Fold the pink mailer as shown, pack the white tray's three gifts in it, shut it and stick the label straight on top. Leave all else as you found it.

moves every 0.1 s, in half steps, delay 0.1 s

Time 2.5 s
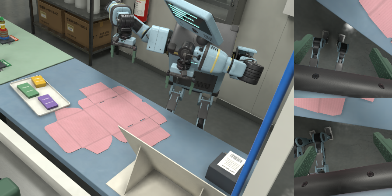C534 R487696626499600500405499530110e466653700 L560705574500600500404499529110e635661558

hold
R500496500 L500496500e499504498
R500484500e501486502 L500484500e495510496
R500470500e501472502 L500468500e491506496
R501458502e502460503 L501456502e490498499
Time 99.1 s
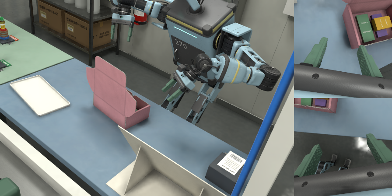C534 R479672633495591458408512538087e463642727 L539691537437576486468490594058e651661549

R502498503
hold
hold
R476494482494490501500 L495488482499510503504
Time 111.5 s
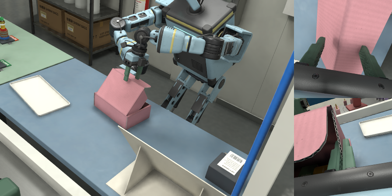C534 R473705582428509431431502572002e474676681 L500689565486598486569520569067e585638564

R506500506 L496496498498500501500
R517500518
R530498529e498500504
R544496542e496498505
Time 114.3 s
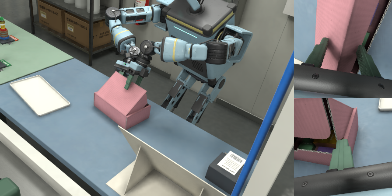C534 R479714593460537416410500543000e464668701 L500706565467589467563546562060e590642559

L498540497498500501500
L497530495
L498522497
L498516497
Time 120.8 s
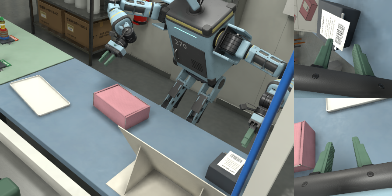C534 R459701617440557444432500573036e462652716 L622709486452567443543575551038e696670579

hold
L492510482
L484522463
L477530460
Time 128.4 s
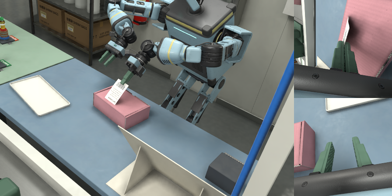C534 R459701617440557444432500573036e462652716 L490700567447567448548574547000e587647560

L510522510
L509524508e498502501
L509524508e500502500
L507522508e499514498
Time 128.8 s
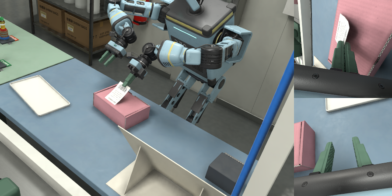C534 R459701617440557444432500573036e462652716 L493705569447567448548574547000e587648560

L506526506e497516499
L505526504
L502522503500500500513
L501516502
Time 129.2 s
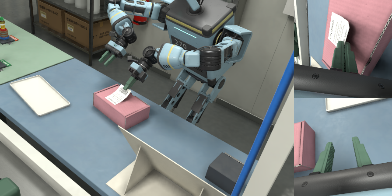C534 R459701617440557444432500573036e462652716 L494711571447567448548574547001e586651560

hold
hold
L501498502
L507490508
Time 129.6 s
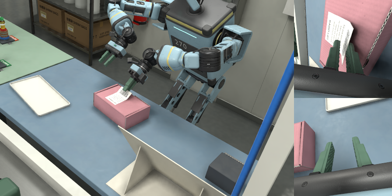C534 R459701617440557444432500573036e462652716 L494712571447567448548574547013e586652560

L512478514
L517470518
L516470516
L502482503502500496500
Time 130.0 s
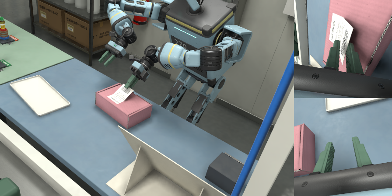C534 R459701617440557444432500573036e462652716 L497707574447567448548574547013e588649560

L486498492506500494487
L478522482508500493500
L476544479508500491500
L484552484e487524505
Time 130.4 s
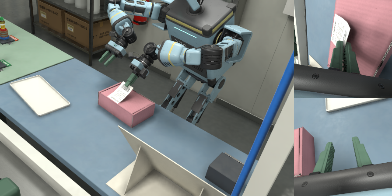C534 R459701617440557444432500573036e462652716 L494709572451572451551570551000e586651561

L493546492e491520505
L499530498e497512502
L499524498e497508502
L497514495
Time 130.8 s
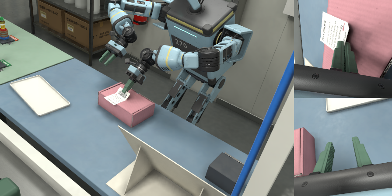C534 R459701618440557444432500573036e462652716 L492714570450571451550570551000e585653561

L489502488
L473500472
L464502461
L474512471
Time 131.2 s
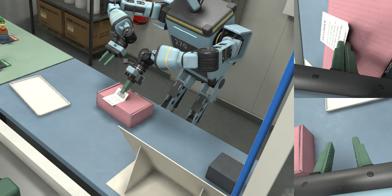C534 R459701617440557444432500573036e462652716 L489713567451573452552569551000e584653562

L487522485
L494526494
L497524495
L493514492
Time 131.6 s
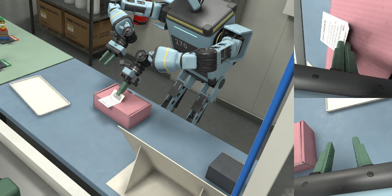C534 R459701618440557444432500573036e462652716 L486714564450572451551570551000e582654562

L487504485
L474500471
L464502461
L473512472
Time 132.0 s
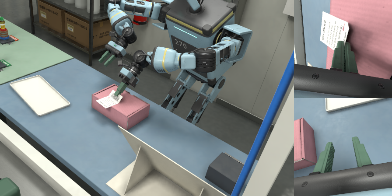C534 R459701617440557444432500573036e462652716 L482713559452573452552568551000e580655564

L488522486e491506508
L497524495e493506504
L500522496
L502508499
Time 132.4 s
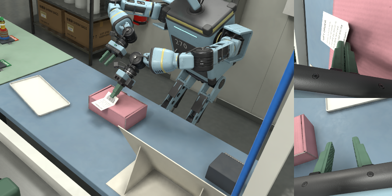C534 R459701618440557444432500573036e462652716 L479713557450572451551570550000e579655565

L508490502502500496514
L525466507
L544438512502500499527
L562432513
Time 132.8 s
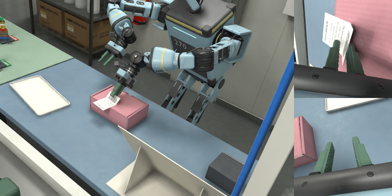C534 R458701617440557444432500573036e462652716 L482709558451573452552569551021e583651562

L575438510502498499532e563452469
L582450506e567456469
L585462504500500500533e571470471
Re500496500 L587476503e574480472
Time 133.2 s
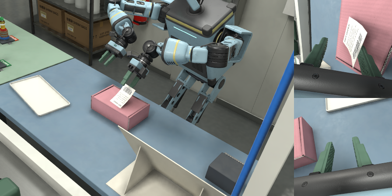C534 R459701617440557444432500573036e462652716 L499696560452573452552568552067e598642555

L586482502500500500527
L576488500
L564486500500500500513
L551490501
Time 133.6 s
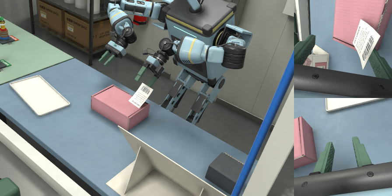C534 R459701617440557444432500573036e462651716 L516692560451573452552569551107e613640551

L538494502
L519498501
L504500500
hold
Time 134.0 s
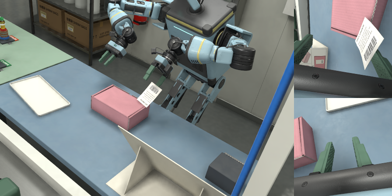C534 R459701617440557444432500573036e462651716 L523691560451573452552569551110e618640550

L500500500
L501500502502500499478
L506506506
L510510510500500500460
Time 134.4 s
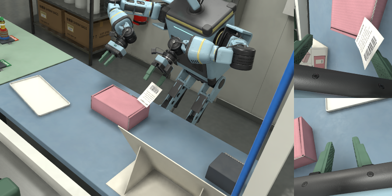C534 R459701617440557444432500573036e462651716 L523691560452573452552568552099e618640550

L513510511
L514506513500500500467
L512504514
L512500514500500500470
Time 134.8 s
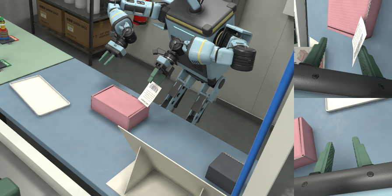C534 R459701617440557444432500573036e462651716 L526693563452573452552568552046e619641550

L511498512e502488503
L513494511500500500469e502490503
L512490514e505492502
R500500496500498500511 L510490513
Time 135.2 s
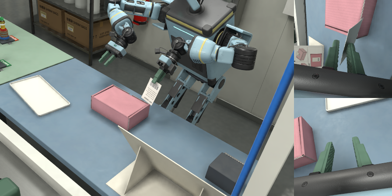C534 R459701618440557444432500573036e462651716 L528692565452573452552568552009e619640550

R497506474502492495500 L483494507496496500500
R494504448501484493522 L453492502491492505500
R493512435501478490500 L430498498490490506500
R494512432501478490512e504496470 L420496497488490507500
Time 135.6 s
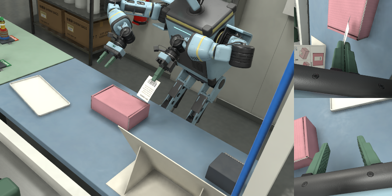C534 R458702610447560440426502567059e462652712 L523691567452570447548571551000e609638552

R495508434500478491500e505496465 L418494498488490507500
R496508436500478491512e506496467 L418494498488488507500
R494512437500478488500 L419494500488488507500
R493508435500478488511 L421492499486490508500
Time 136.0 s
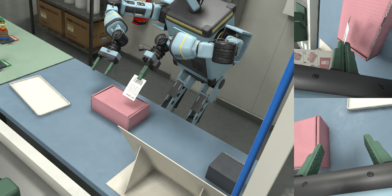C534 R457704595462563432416508554083e463651704 L505689566454563437540578548000e591638560

R494516437501478490500 L433504499490490506500
R496510436500480491511 L443502498491492505500
R495508438500480491500 L459514496493496504500
R495506443500482491505 L471528493495498503500
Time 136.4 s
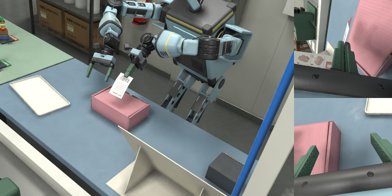C534 R455707581479566428410515540105e466652693 L491690566456556430534583545000e579642567

R495504455501486493500 L483530491
R498504469500488496500 L492528493
R500502484
L500506500
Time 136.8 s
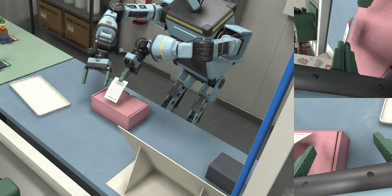C534 R454708572490567426407519530110e469656687 L487696565456555429533584544000e577646568

hold
hold
L501504502501504502500e505492497
L502510503503508505500e511496491
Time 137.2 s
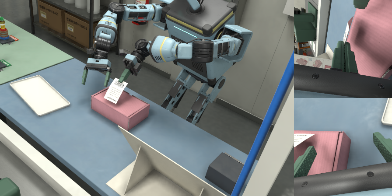C534 R454707572490567426407519530110e469656687 L487696565455554429533584543000e578645567

L502518503e510510490
L501522502501502502500e502512496
L505526509e499514498
R501498497 L507514512e500504500
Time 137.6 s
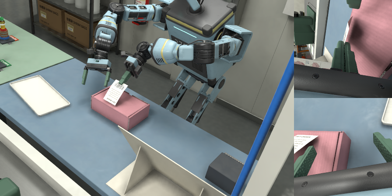C534 R454707572490567426407519530110e469655687 L488700565452554431533584544000e579647566

R507510489 L512522514e499512498
R514506476 L510518513e501510497
R516516472 L509526511e499514498
R515506471 L506520510e497508502
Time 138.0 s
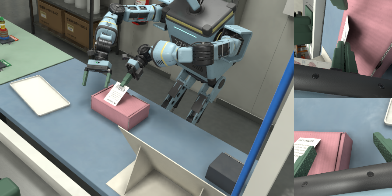C534 R456709569490567426407519530110e471657683 L490705568452554431533584544000e578650566

R516510472 L507526508
R516512472 L506528506
R515512471 L505528504
R515512473 L502528503
